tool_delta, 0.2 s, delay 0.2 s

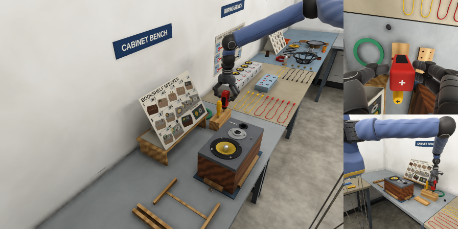R 303 715 1221, 0 100 0, 81 0 -58, 52, tips 0 -38 162, 15 36 163, -15 36 163. Base. Camera 890, -3 56 83, 100 6 0

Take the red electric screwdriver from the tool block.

R500502511501500500497t500503499i500498499m500498499 B500500500
